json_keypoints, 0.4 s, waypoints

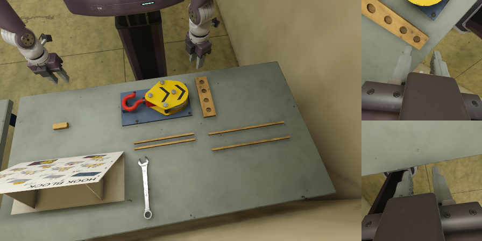R 266 -326 146, -1 0 -100, -1 -100 0, 35. L 292 226 176, 1 0 -100, -90 -43 -1, 35. Base. Camera 812 81 816, -39 6 -92, 16 99 0
{"right": {"points": [266.4, -326.5, 266.1, 265.8, -298.4, 146.2, 265.3, -353.5, 146.0]}, "left": {"points": [291.1, 226.6, 296.3, 267.6, 214.5, 176.0, 317.4, 238.2, 176.5]}, "base": [0.0, 0.0, 0.000]}

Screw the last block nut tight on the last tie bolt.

{"right": {"points": [266.8, -327.2, 265.8, 266.2, -299.3, 145.9, 265.7, -354.4, 145.7]}, "left": {"points": [283.8, 300.9, 320.0, 272.9, 277.1, 199.6, 295.7, 327.3, 200.3]}, "base": [-0.4, 0.0, 0.000]}
